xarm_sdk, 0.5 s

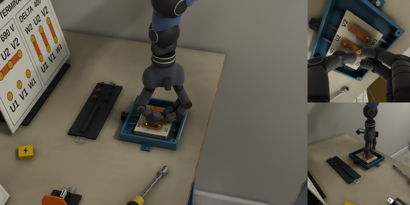R 647 -184 836, -4 2 -100, -59 -81 1, 7, tips 0 -16 159, 15 14 160, -15 14 160. Base. Camera -25 680 1718, 50 -62 -60, -77 -64 2
arm.set_servo_cartesian([646.5, -184.4, 835.9, 179.6, 2.5, -36.1])
arm.set_gripper_position(40)
arm.move_thumb(0.0, -15.8, 158.9)
arm.move_index(15.2, 14.3, 160.3)
arm.move_middle(-15.2, 13.7, 160.2)
base.move(0.0, 0.0, 0.0)

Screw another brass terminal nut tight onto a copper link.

arm.set_servo_cartesian([646.0, -190.8, 835.0, 179.8, 2.6, 19.2])
arm.set_gripper_position(39)
arm.move_thumb(0.0, -15.7, 158.9)
arm.move_index(15.2, 14.1, 160.2)
arm.move_middle(-15.2, 13.9, 160.4)
base.move(-0.1, 0.2, 0.0)
